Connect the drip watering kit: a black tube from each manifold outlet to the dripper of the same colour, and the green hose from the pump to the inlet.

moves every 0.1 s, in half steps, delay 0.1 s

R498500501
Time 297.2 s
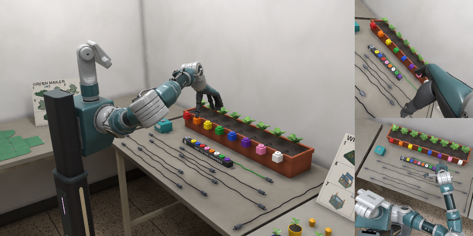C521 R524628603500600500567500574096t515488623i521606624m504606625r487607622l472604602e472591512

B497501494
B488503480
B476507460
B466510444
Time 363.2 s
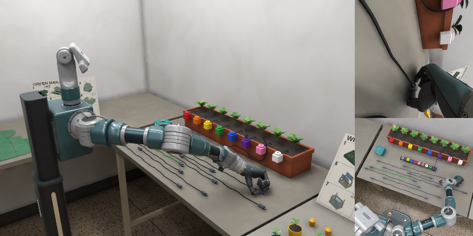C521 R580710566533574442587500549010t517529606i518564608m507544574r490540566l479539559e491629535

Rt501503500i501495500
Rt501503500i501495500
Rt500503500i500495500
Rt501504498i501495498r500500499
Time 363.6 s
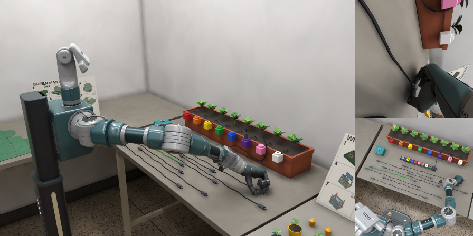C521 R580710566533574442587499549005t517531606i518560608m507544574r490540566l479539559e491629535

Rt502514492i503486491m500500497r500500497l500500498
Rt503523486i505479484
R496502498t503524485i505477483m500500497r500500497l501500497
R494494499t503524486i505477484m500500497r500500497
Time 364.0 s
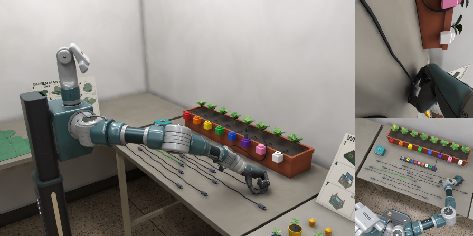C521 R580710566533574442587500549002t518534605i519558607m507544572r490540564l479539558e491629535

R494482499m500500497l501501497
R497468500t502522486m500500497r500500497e497498485
R498458501t501518489i504481487m500500497l500500498e496498483
R497470500t500514492i503484490m500500497r499500497l500500498
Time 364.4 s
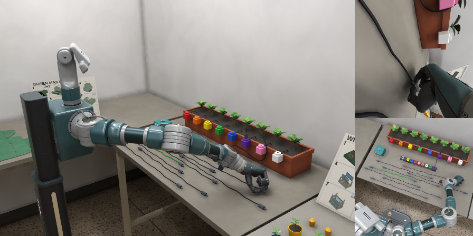C521 R580707566533574441587500549001t519535605i519558608m507544569r491540561l479540555e491628533

Rt500510495i502488493m500500497l500500498
Rm500500497r500501497l500501498
Rm500500497r500501498l500501498
hold
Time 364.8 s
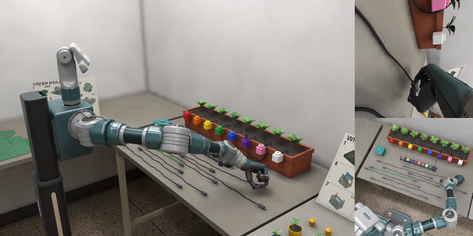C521 R580703566533574441587500549001t518535606i518558608m507544565r490540558l479540553e490627531

R493488497
R488468494m500501499r500502499l500501499
R483440490503502498500
R480414485507504495500
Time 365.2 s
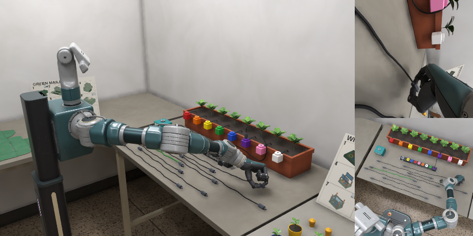C521 R579701566533574441587500549001t518534606i518558608m507544563r490541556l478541551e490626530

R477392482510506493500
R478376479514508492500
R482364481516508491500t500513493i503485490r499501500
R487360482518508490500t501516491i504483488
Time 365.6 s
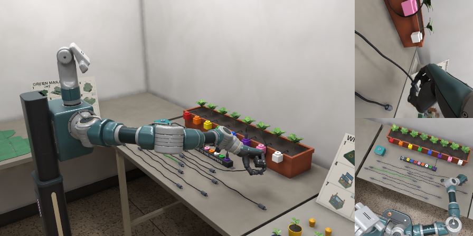C521 R576681562534576445589493545002t518534606i518558608m507545562r490542556l478542551e484621518

R491360484518508490500t501518489i504481486
R494360485518508490500t501521487i504479484e480476475
R500360486516508488500t501517491i504482488r500500499e485472486
R504360488516508488500t500512494i503486491m500501499r500501499l500501499
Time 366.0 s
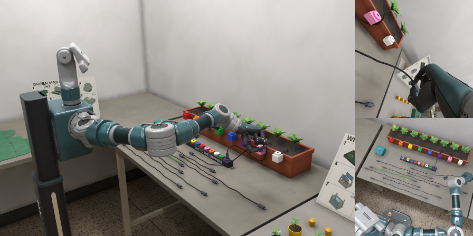C521 R574654559537580453590482539002t518535605i519558608m507545562r490543556l478542550e479616510

R508362490516508488500t499510495i502488492
R510360490515508487500t500510495
R512362489515506487500m500499501l500499501
R515362487515506487500
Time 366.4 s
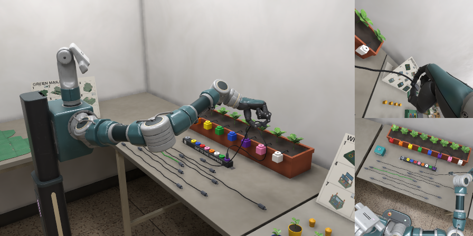C521 R576626557541582460590470531002t517535605i522558608m507546561r490544555l478543550e477611510

R517364483515506487500
R521364481514506485500t502513494i498486491r500499501e504452529
R521374478512504486500t503515492i499484489
R523388474511504488500t504518490i500481486
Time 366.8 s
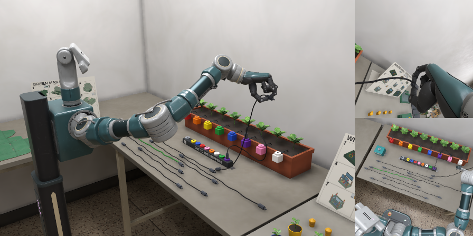C521 R581599554547582467588459524001t516535605i523557608m507545562r490544555l477542551e478603515

R522412472509504489500t504520488i503479484l501500500
R520436473508504490500t503523486i505477482
R509472489508504494500t503524485i505477481
R493512515511508502500
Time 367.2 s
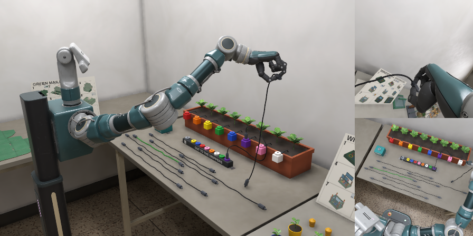C521 R586581549552580472585451519001t518535605i519558608m507545562r490543556l478542551e479596521

R477548543515514507500t503520488i505479484r500500499
R466572563521518509500t502516492i504482488m500501498r500501498l500501499
R458586576527522508500t501512495i503486491
R452592585532526504500t500512494m500500499
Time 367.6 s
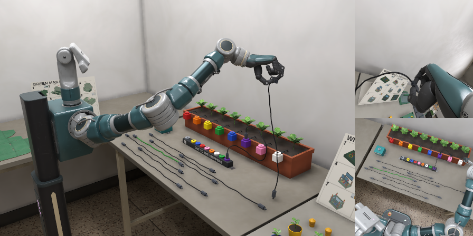C521 R583588555548585476588452506001t519535605i518558608m507545562r490543555l478542550e480597521

R448594593534528500500t501515492i504483488m500500501r500500501
R446592597534528496500t501518489i504481486l501499501e514516517
R444590601533528491500t502521488i505479484
R443586604534528486500t502523486i506477482
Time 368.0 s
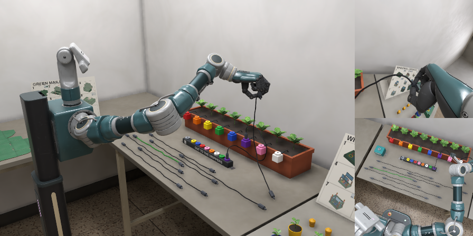C521 R574607574545589487586454479002t519535606i518557608m507546562r490544555l478542550e482602522

R442588605533528484500t502524485i505477481m500499501
R442588602532528483500
R442588602530530484500
R440588603533530484500e527514594
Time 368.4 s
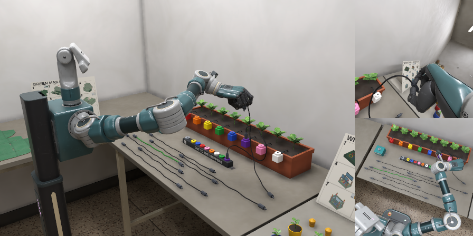C521 R564625595553585497574452453001t519535605i519558608m507545562r490544556l478542551e487605532

R440588603534530486500t501521487i505478482e518496605
R438588600536530485500t501517490i504481486m500501499r500500499e508482616
R440590596537530484500t501516491i504482487e503490625
R445598592542532483500t501519490i505480485e499514628
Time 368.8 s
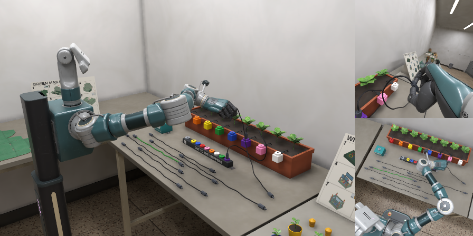C521 R553643616563578503556457429001t519535605i519558608m507545562r490544556l478542551e492605553

R455606585543534482500t501518490e495540626
R463612575543536482500t500514493i504484489l500501499
R473614563541534478500t499509496i503487492e488580604
R485616548537534476500i503488492e480586597
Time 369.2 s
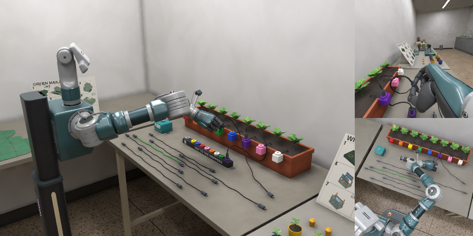C521 R545663634574566508533474409002t519535606i518558608m507546562r490544555l478542550e491612578

R495606535530530476500t500511495i503487491l500500501
R503594522521524481500
R507574510512516486500t500513493i503485490m500499501r500500501
R505554504t501516492i504483488
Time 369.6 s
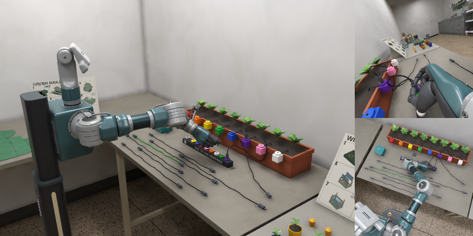C521 R544685642585552503510490401002t518534606i518557608m507546562r490544555l478542550e487629595

R504530502
R501512502t500511495i502487491m500500499r499500499
Rt500510496i502488492m500501500
Ri502488492
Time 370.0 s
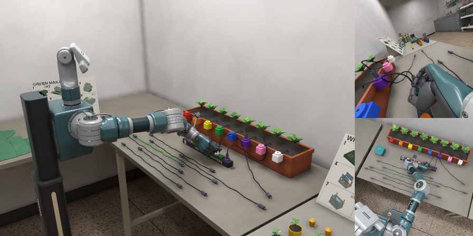C521 R546692642587550501506492400002t518534606i519557608m507545562r490544556l478542551e485635598

hold
hold
Rt504510495r500500501
hold
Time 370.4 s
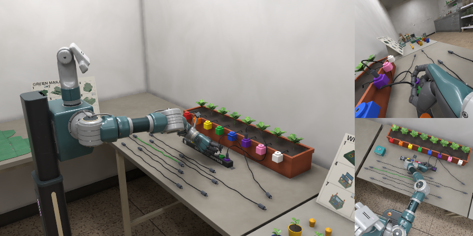C521 R546693642587550502506492401001t515534606i525556607m507546563r489544555l478542551e485635598

R496498498506500501500
R497498495514500502500
R498496494523500506500
R498496494529500506500t504510495i496488492m500499500
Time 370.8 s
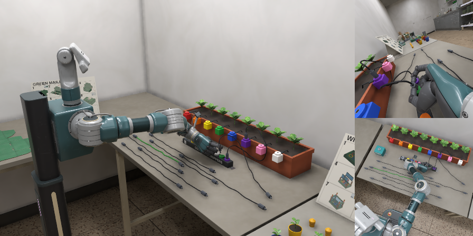C521 R546693642586550504506496400001t516534606i525556607m507546563r489543556l478542551e486635596

R497496492529498506500
R495496493526498506500
R497496495521498505500
R498498497515500504500t502511495i501488492
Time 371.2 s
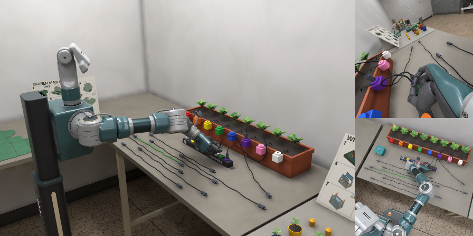C521 R546692641584552515507516402002t519534606i520557608m507545563r489543556l478542551e490632588

hold
hold
hold
R500502500494500499500
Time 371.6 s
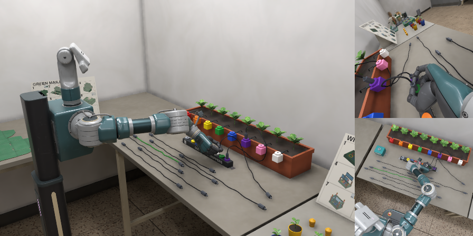C521 R546692641583552518507523403002t520534606i524557607m507545563r489543556l478542551e491632585

R502506499487500499500
R504508499482500498500
R504510499480500499500
R503508498480500499500
